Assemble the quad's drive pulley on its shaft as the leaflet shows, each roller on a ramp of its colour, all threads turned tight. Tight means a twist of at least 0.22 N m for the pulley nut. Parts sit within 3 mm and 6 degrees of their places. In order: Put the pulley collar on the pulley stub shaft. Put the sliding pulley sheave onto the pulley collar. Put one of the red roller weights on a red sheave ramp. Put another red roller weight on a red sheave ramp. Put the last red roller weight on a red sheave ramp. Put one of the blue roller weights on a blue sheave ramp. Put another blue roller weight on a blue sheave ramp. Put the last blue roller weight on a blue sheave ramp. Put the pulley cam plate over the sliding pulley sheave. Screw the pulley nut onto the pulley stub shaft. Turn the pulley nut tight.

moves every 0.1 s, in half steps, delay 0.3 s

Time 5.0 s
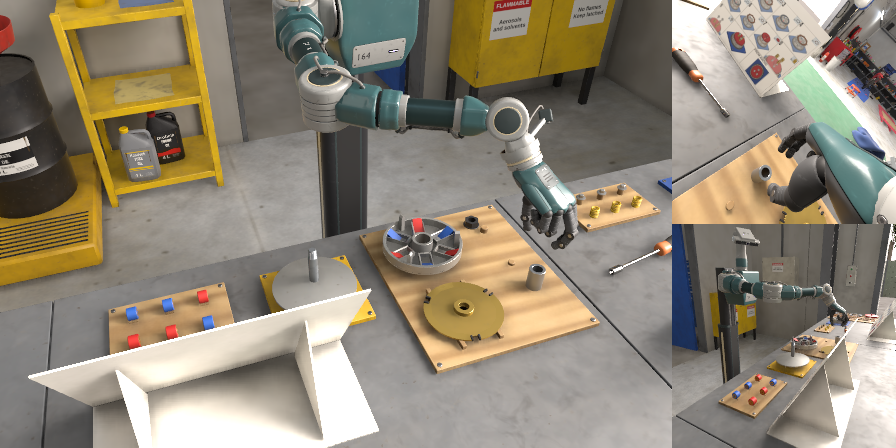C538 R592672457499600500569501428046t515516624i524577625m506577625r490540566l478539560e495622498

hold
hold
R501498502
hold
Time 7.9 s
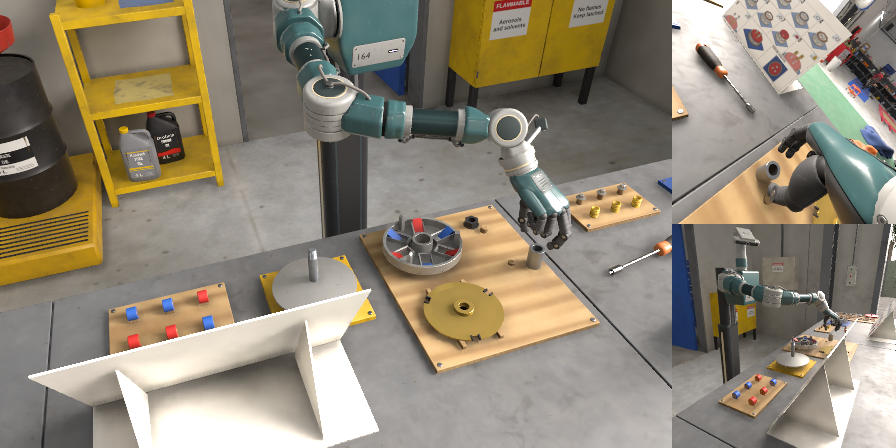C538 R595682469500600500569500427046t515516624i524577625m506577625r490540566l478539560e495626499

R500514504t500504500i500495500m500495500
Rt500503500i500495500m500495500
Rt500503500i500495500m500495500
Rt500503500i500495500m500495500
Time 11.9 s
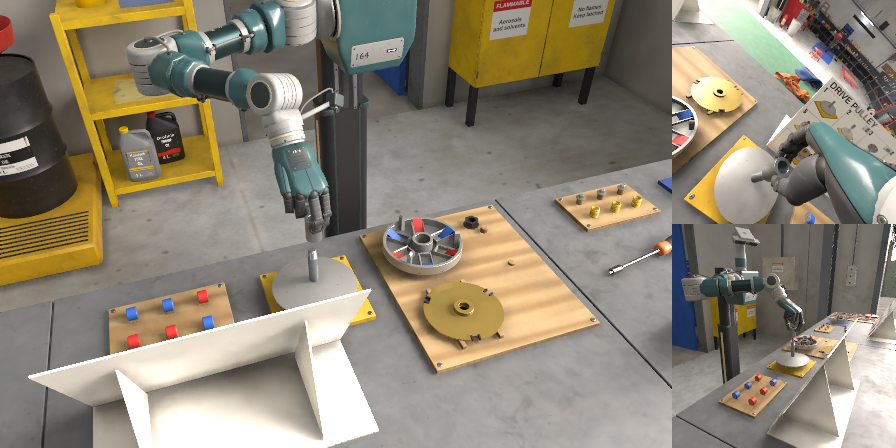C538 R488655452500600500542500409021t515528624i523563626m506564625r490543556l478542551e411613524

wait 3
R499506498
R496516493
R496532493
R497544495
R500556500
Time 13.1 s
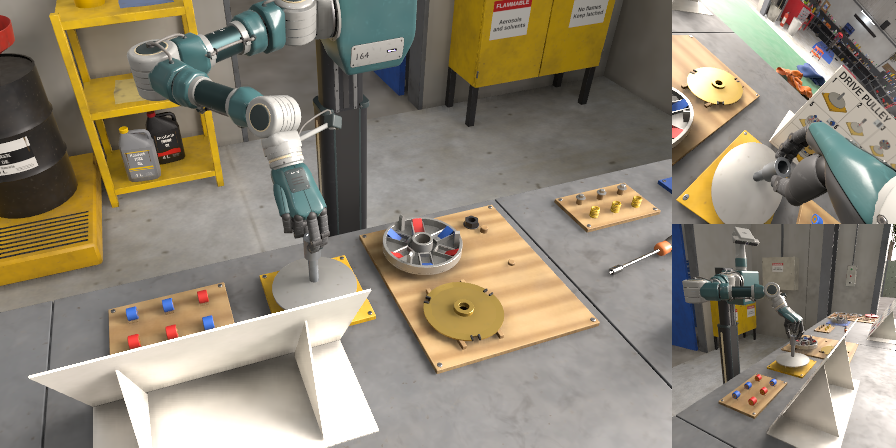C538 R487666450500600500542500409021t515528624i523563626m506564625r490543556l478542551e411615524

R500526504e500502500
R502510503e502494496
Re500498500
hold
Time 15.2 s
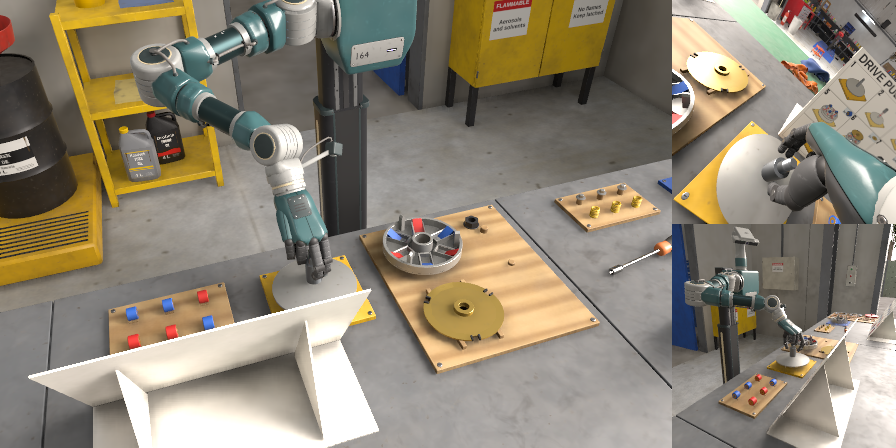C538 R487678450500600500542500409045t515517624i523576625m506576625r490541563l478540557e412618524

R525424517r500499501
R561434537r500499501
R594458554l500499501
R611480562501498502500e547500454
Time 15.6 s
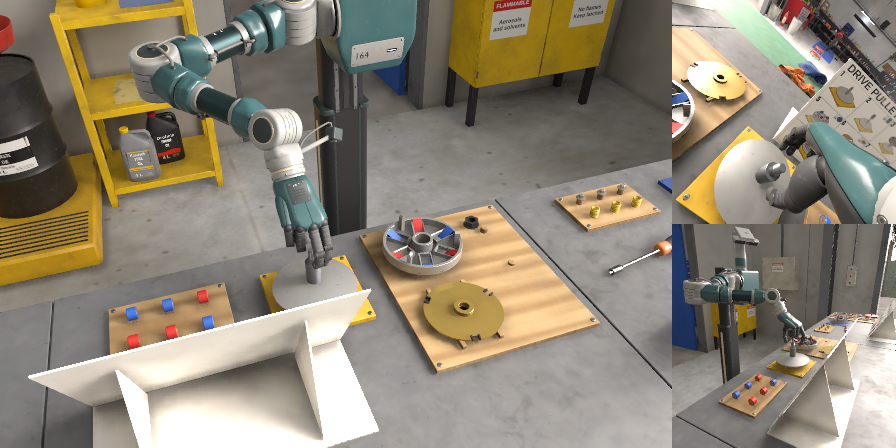C538 R488666451500600500541499409056t515511624i523582625m506582625r490541565l479540559e411616524

R615494565e553500450
R614500567500496500500e562500449
R614500567
R614500567
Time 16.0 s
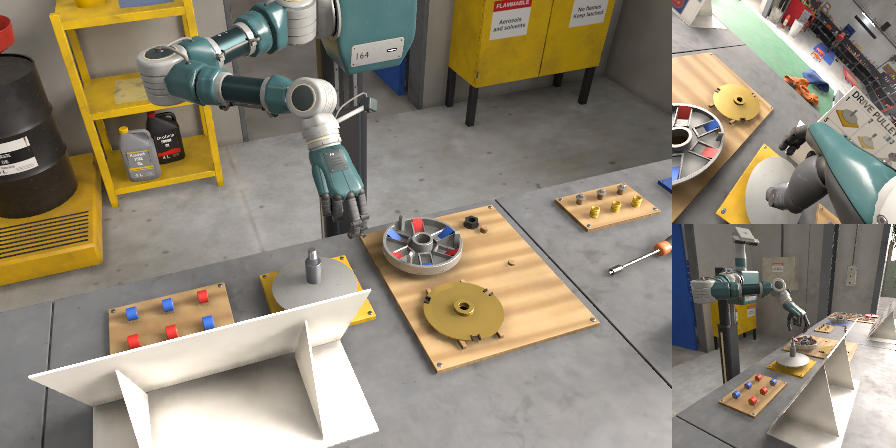C538 R506661461500600500542500409056t515511624i523582625m506582625r490540566l478539560e417615518

R607512565500498500500
R596532558
R573550544500498500500
R542560525
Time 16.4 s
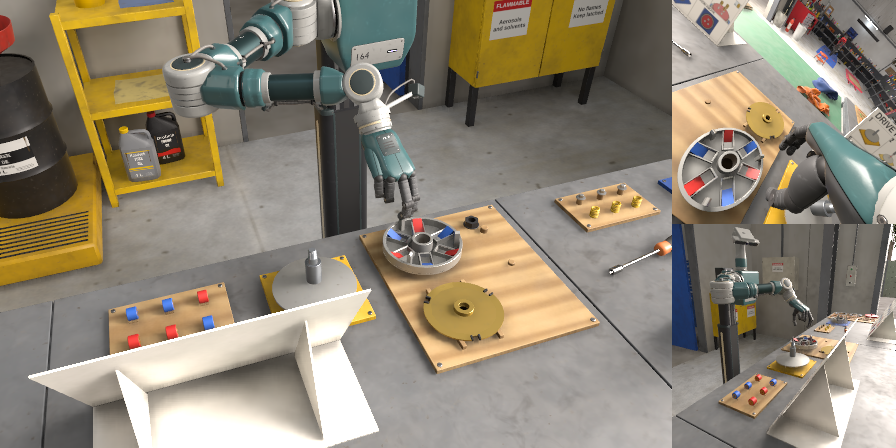C538 R528661474500600500543500410056t515511624i523582625m506582625r490540566l478539560e432616507

R517554513
R504540507
R500522504
R499510503
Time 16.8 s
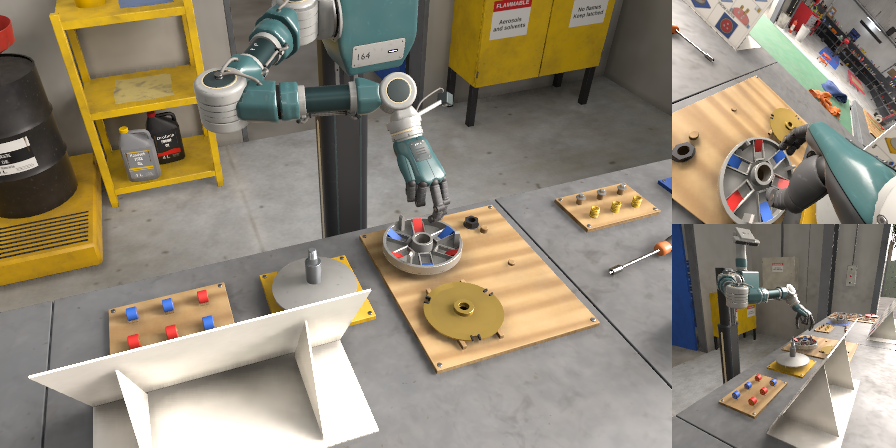C538 R541673481500600500544500410056t515511624i523582625m506582625r490540566l478539560e447623501

R501502502
hold
R501498502
hold
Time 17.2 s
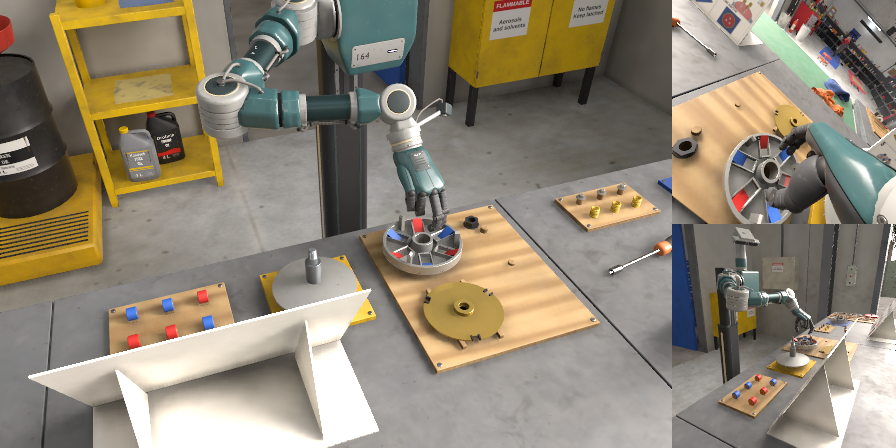C538 R541676481500600500544500410056t515511624i523582625m506582625r490540566l478539560e447624501

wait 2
R498510497
R496524490
R496544490
R498554497t500503500i500497500m500497500
R500548500t500505500i500495500m500495500
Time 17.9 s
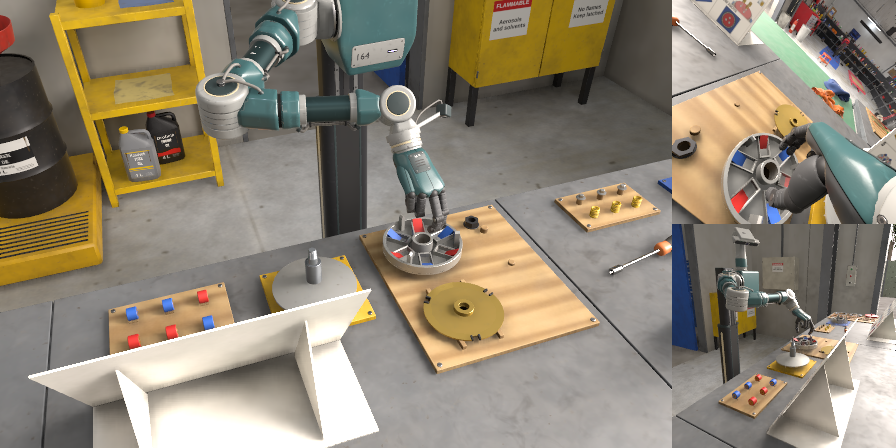C538 R541677481500600500544500410056t515511624i523582625m506582625r490540566l478539560e446624501

R501532502t500505500
R502514503t500505500i500495500m500495500
Rt500504500i500495500m500495500
Rt500504500i500495500m500495500
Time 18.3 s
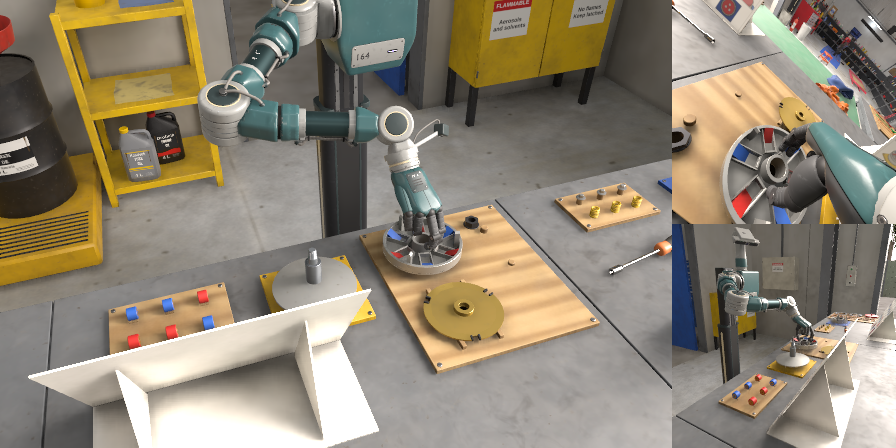C538 R540686479500600500544500410050t515514624i523579625m506579625r490540566l478539560e446629502

Rt500504500i500495500m500495500
Rt500504500i501500500m500501500
R499500503t500504500i500501500m500501500
Rt499500500i500499500m500499500
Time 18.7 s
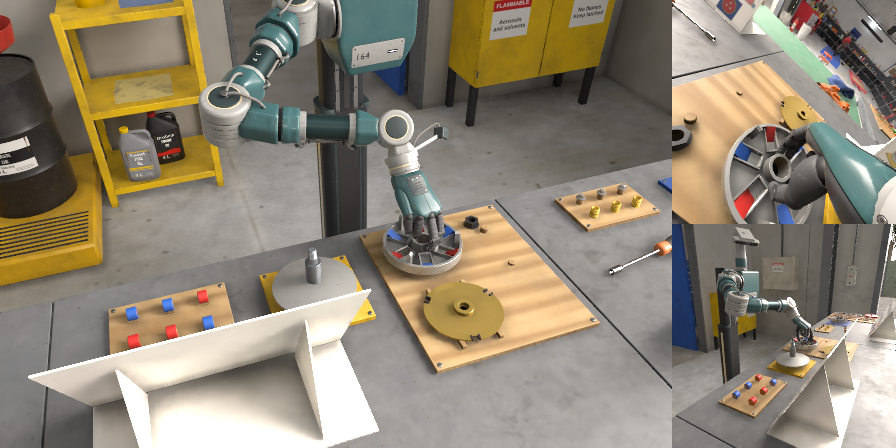C538 R540688479500600500544500410039t515520624i524573626m506574626r490540566l478539560e446630502

Rt501512498i499491499m500491498r500500499l501500499
Rt502523494i498485497m500486496r500500497l501500497
Rt502525493m500486496
Rt502526491i498486496m499487495r500500497l501500497
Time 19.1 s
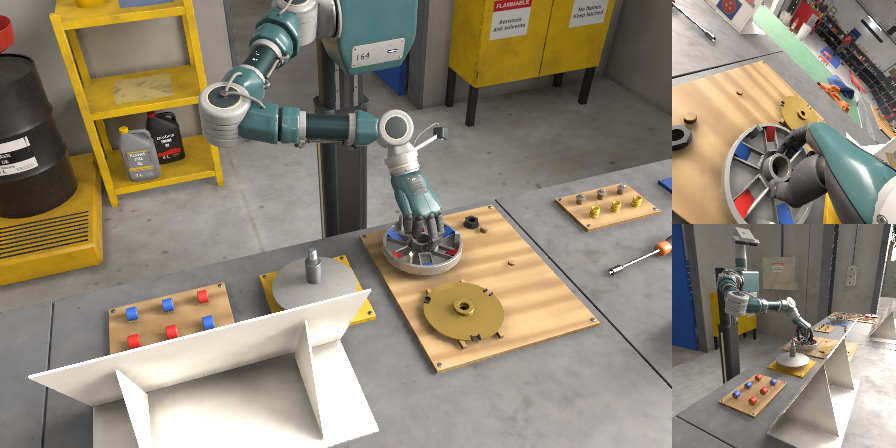C538 R540688479500600500544500410036t515522624i524573626m506574626r490540566l479539560e446630502

R500492504t502527491m499486495r500500497l501501497
R499480503t502527491i499485496
R501456502t502530489i498483495m500484494r500500497l500500498
R503424501t503534487i498482495m500483493r500501497l500500498
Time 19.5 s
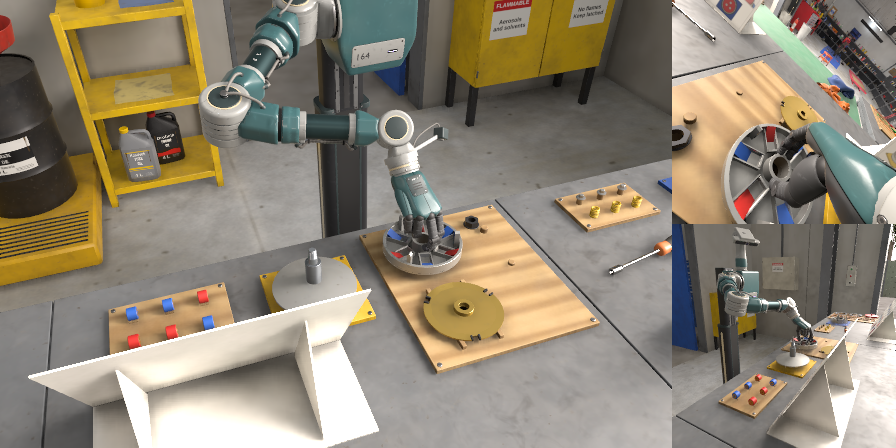C538 R540688479500600500544500410034t516523624i524572625m506572625r490540563l479539556e446630502

R498394501l500500498
R487376494r500501497l500501498
R465382482500502500500
R434414466501508502500t502516493i499488497m499488497r500501498l500501499
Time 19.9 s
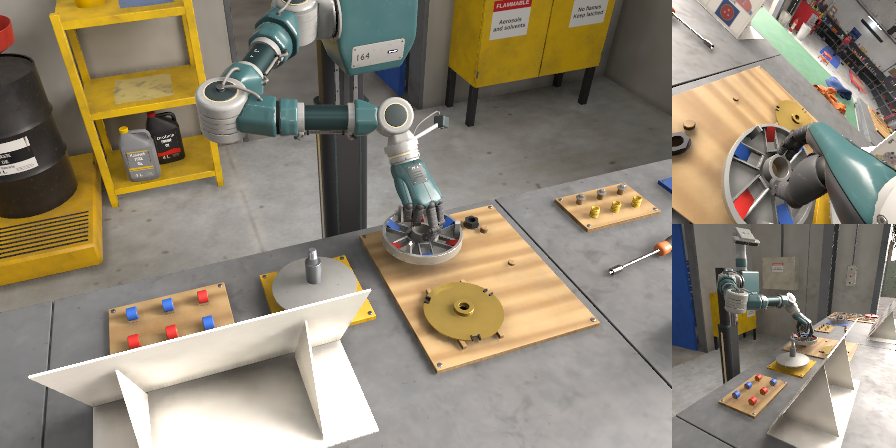C538 R540679479500600500544500410033t516524624i524571625m506572625r490540559l479540553e445627502

R409448454501512502500t501508498i499490498m500493500l500501499
R410474455500512500500t498483509i501505503m501507506r500499509l500498508
R449492476500508500500t498486509i501502503m501505506
R487500494t498489507i501500502m500502504
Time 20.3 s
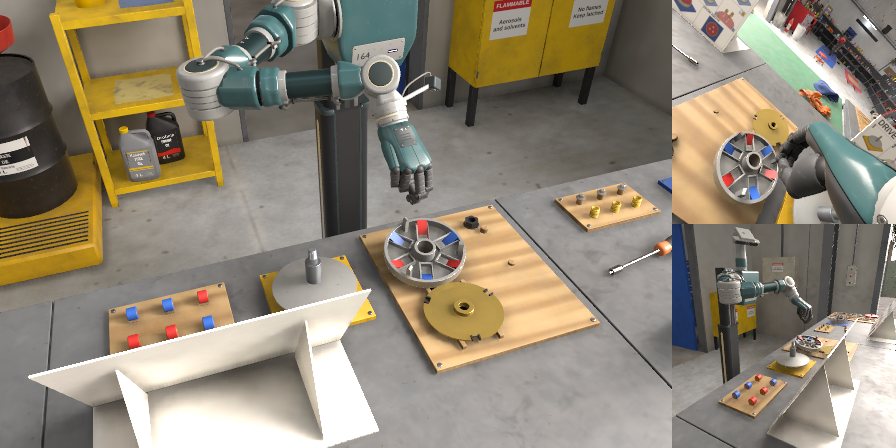C538 R528657473500600500540500408000t517551616i523557623m505553620r490541557l478541551e435615505

Rt499500502i501497500m500497501
R502498503500500500500t500505500i500494500m500495500
Rt500505500i500495500m500495500
Ri500495500m500495500
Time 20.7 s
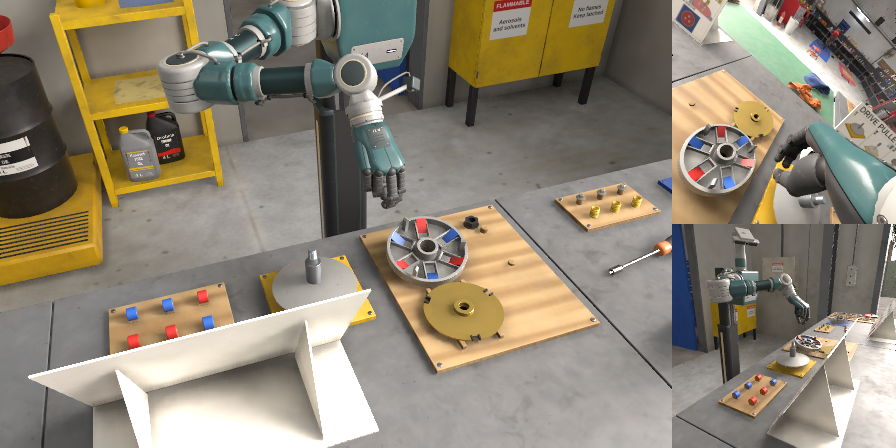C538 R521656469500600500537500407006t515538624i524559626m506558625r490540566l478538559e430615508

Rt501507498i499496499m500497499
Rt502521491i497490496m499491495r500501498l501501498
R506502501m499492495r500500498l501500498
R511510502503500501500t501502498i500504500m500505499r500500499l501500499
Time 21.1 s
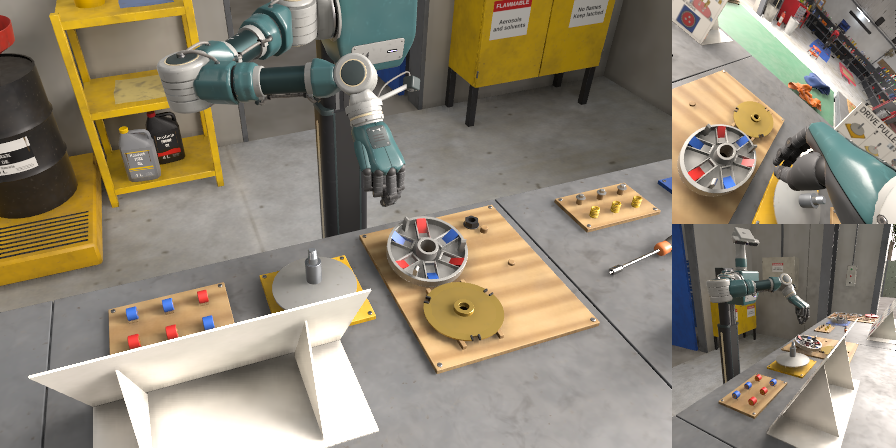C538 R521656469501600500537500407000t515542625i524553626m506552626r490540566l478539560e430615508

R523522502507500503500t500478501i502521501m501523501r500500501l500500501
R542538502514500503500t500470502i503531501m500529502r500500502
R559552500518500503500t500468502i500523500m500523501
R569562501521500503500t500481500i499512499m500512500l500500501
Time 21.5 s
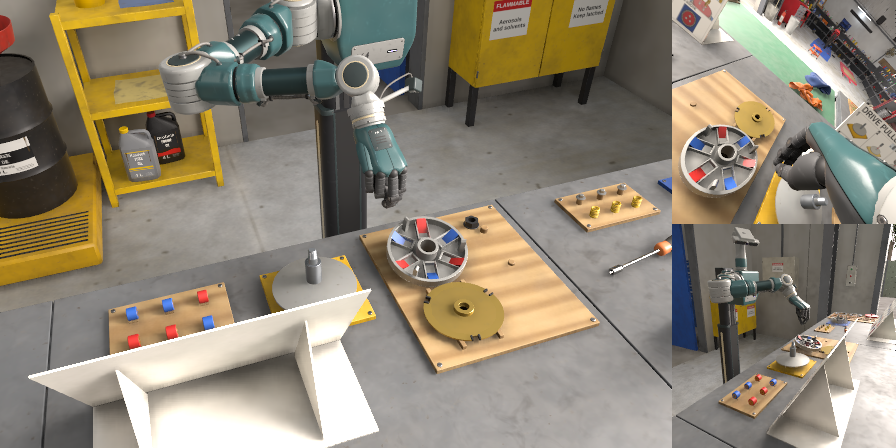C538 R523658469500600502537502407000t515543623i524558626m506558624r490540564l479539558e432615507

R568564499519500504500
R558556501517500504500
R544542503513500501500
R528526503508500502500
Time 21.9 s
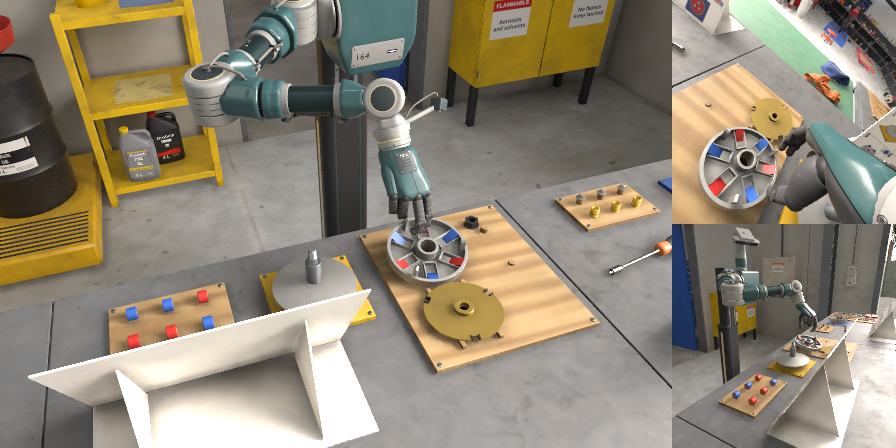C538 R534668469498599515537514408054t515513625i524582626m506582626r490540566l479539559e442619502

R518514503504500500500
hold
hold
hold
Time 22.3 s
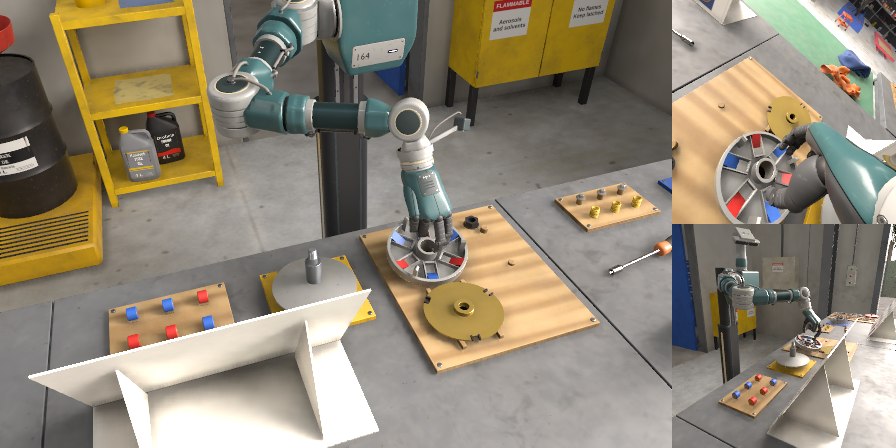C538 R542676469496597523537523410056t515511624i524582626m506582626r490540566l479539560e453623499

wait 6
R500510504
R501522509501500502500
R501538513
R501544513t500504500i500498500m500497500
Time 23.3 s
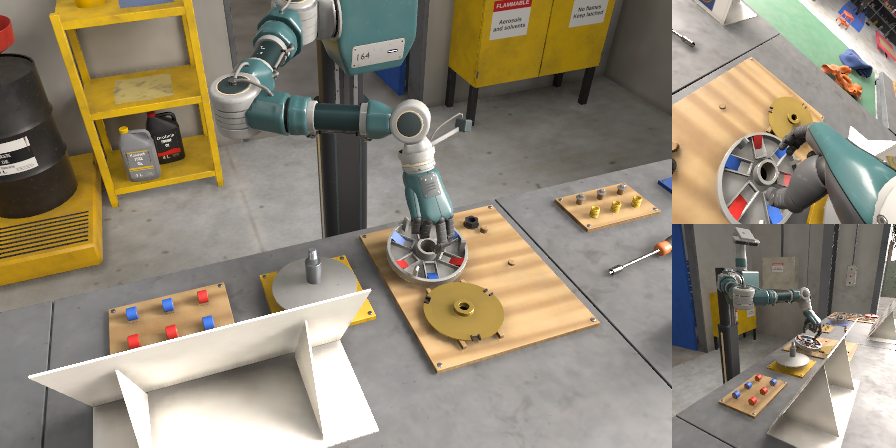C538 R542676469496597523537523410056t515511624i524582626m506582626r490540566l479539560e453623499

R501540513t500507500i500495500m500494500
R501526509t500506500
R502512506498500501500t500505500i500495500m500494500
Rt500504500i500494500m500494500
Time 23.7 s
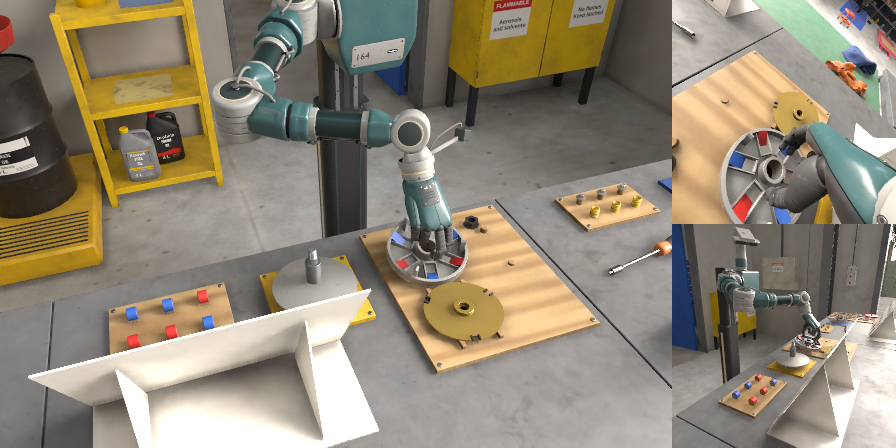C538 R542683471496597524537524410055t515512624i524582626m506582626r490540566l479539560e454626499

Ri500494500m500494500
Rt500504500i500494500m500499500
Rt500504500i500494500m500500499
Rt499500500i500498500m500498499
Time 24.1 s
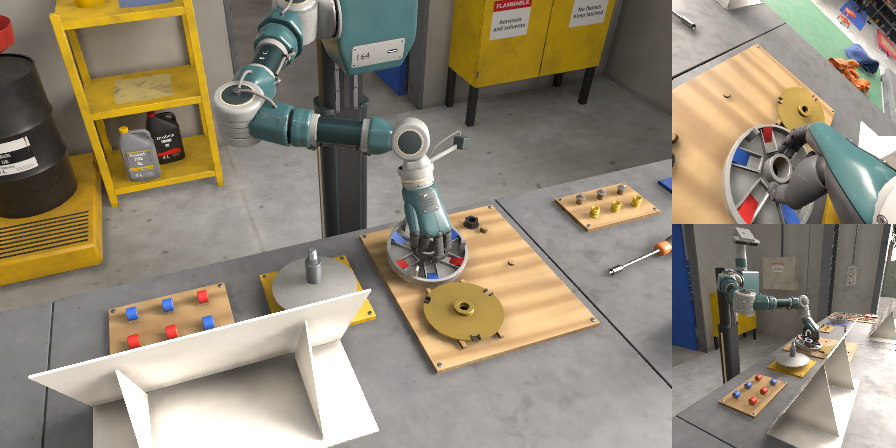C538 R542687472495597523537524410041t515519624i524576626m506575626r490540566l479539560e454628500

Rt501513497i499493498m500490497r500500499l500500499
Rt502523493i498487496m500485495r500500497l501500497
Rt503529491i498484496m499483495
Rm499484495r500500497l501501497
Rt503529491i498484496m499483495r500500497l501500497
R499492503t503532489i497482495m500482494
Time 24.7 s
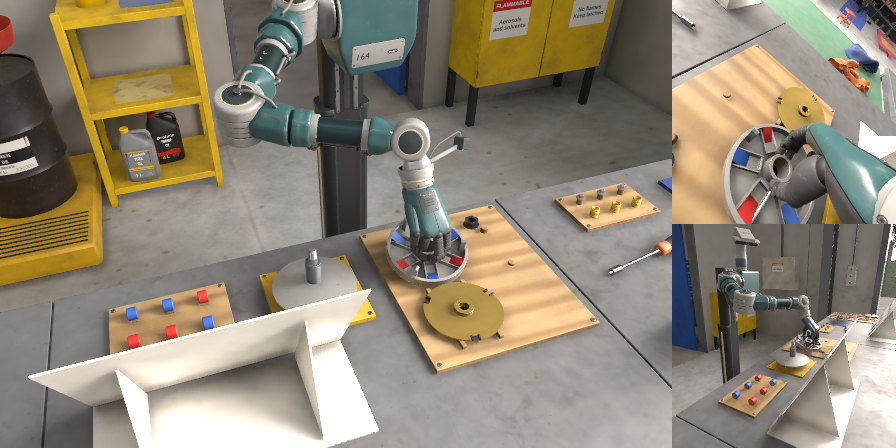C538 R542687472495597523537524410034t515523624i524571625m507572625r490540564l479539558e454628500

R500480504497500499500t503535487i497481494m500481493r500500497l500500498
R500458504492500498500r500500497l500500498
R502428503483500496500l500500498
R497396502478500495500r499501498l500501498
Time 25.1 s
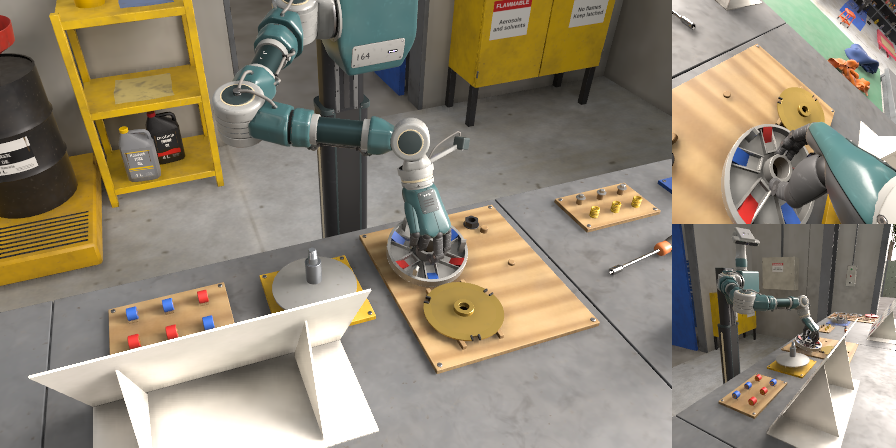C538 R542687472495597524537524410033t515523624i524570626m506572626r491540561l480539555e454628500

R485380498473500496500
R460384490476504496500
R429408478482510497500r500501499l500501499
R405436466487514499500
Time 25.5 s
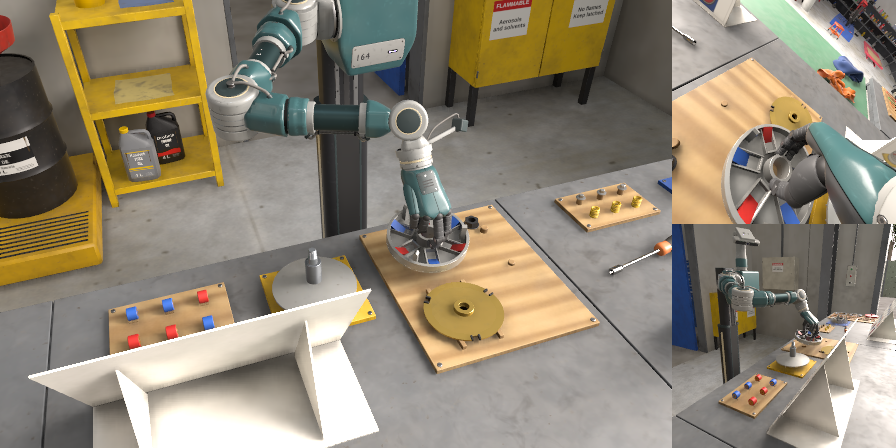C538 R542672472498599512537512408033t515523624i524570625m506572626r490541558l479540552e449620500

R390466461494516499500
R386484459498518501500r500501499l500501499
R383494458501518502500
R389494459500516500500
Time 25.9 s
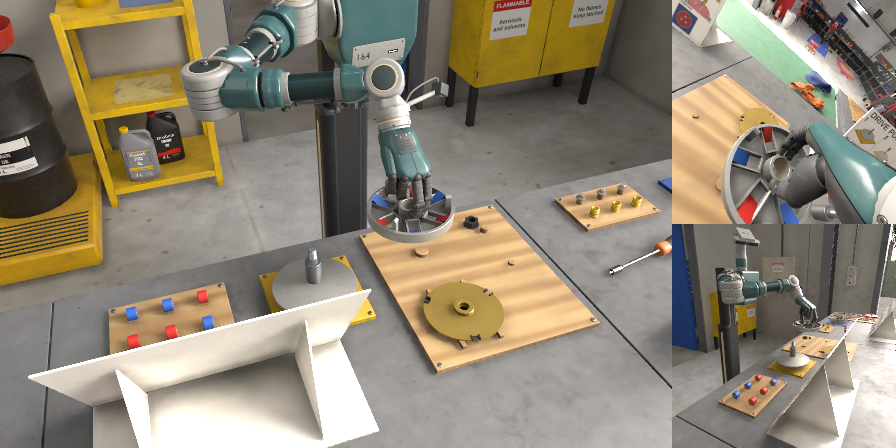C538 R529657467500600500532500405033t515523624i524570625m506572626r490541557l478541551e439615503

R394494463500514500500
R409492468498512501500
R423494473498512501500
R448494481498508501500
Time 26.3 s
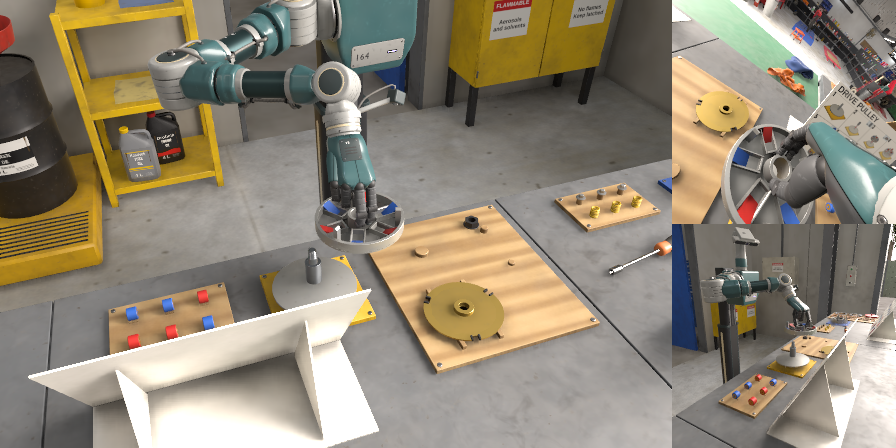C538 R506656458500600500520500402033t515523624i524570625m506572626r490542556l478542551e423615513

R466494488500506500500
R482492495
hold
hold
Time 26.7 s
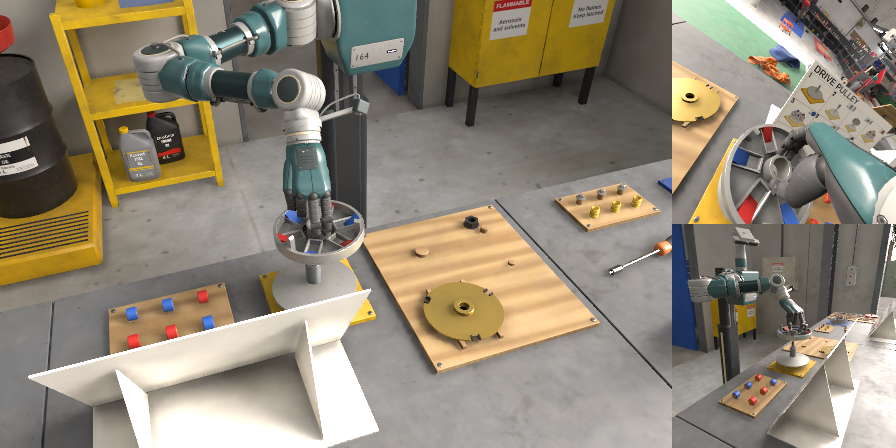C538 R489656451500600500512500401033t515523624i524570625m506572626r490542556l478542551e415614520

hold
hold
hold
hold
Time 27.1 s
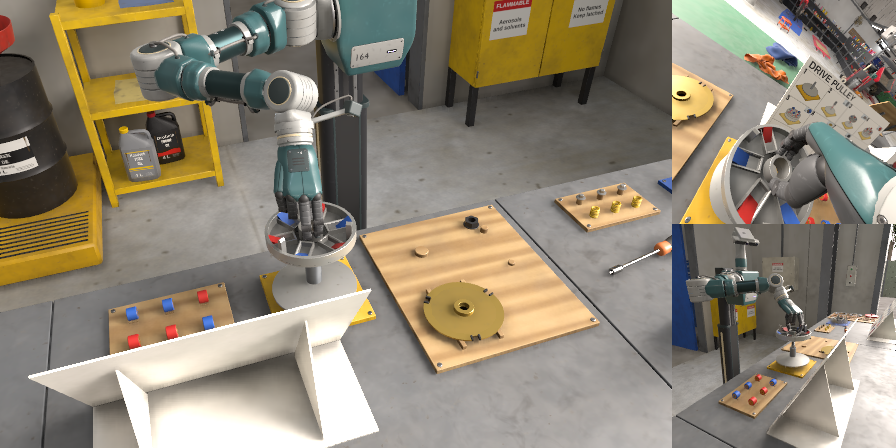C538 R487656450500600500511500401033t515523624i524570625m506572626r490542556l478542551e414614521

hold
R502504503499500503500
R504516502
R504534502499500503500
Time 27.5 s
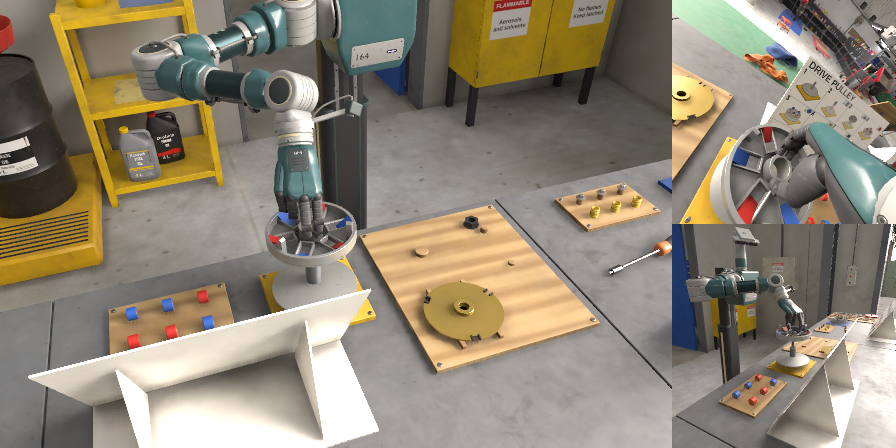C538 R487656450500600500511500401033t515523624i524570625m506572626r490542556l478542551e414614521

R504542502e500506500
R502550503e500506500
R500550504
R500550504
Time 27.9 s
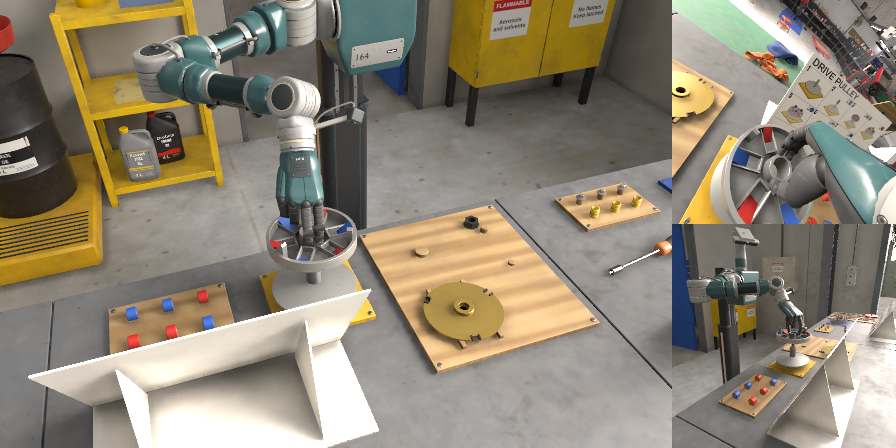C538 R487660450499600500511500401033t515523624i524570625m506572626r490542556l478542551e415615520

R500546504
R502534503
R501522502
hold
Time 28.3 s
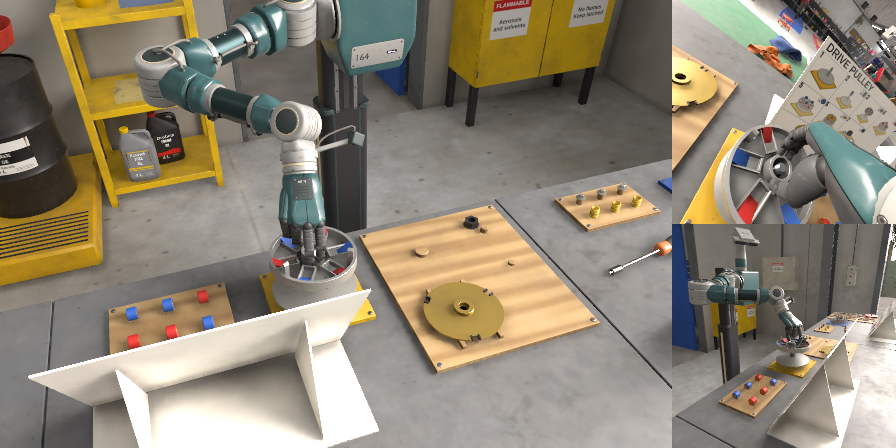C538 R487672450498600500511500401033t515523624i524570625m506572626r490542556l478542551e415618520

R502498503
hold
hold
R502498503t501519495i499490498m500490497
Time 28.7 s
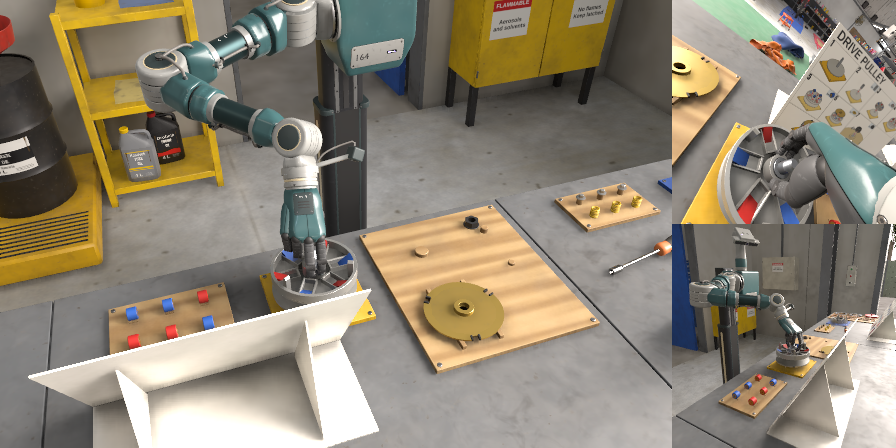C538 R487678450498600500511500401033t515523624i524570625m506572626r490542556l478542551e415619520

Rt500499500i500499500m500499500
R501498502i500501500m500501500
Rt500499500i500502500m500502500
Rt500499500i500502500m500502500
R500498504t500499500i500503500m500503500
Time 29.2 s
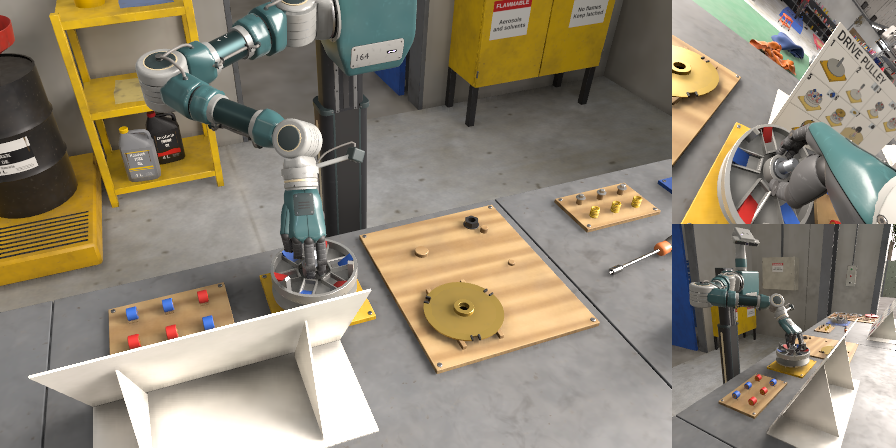C538 R487678450498600499511499401034t515522624i524570626m506572626r490542556l478542551e415619520

R499492503t500492500i500508500m500507500r500500503l500498503
R499480503t500490500i499510500m500510500r500499504l500499503
R500460504t500492500m500506500r500497505l501498506
R502442503r500499505l501499503
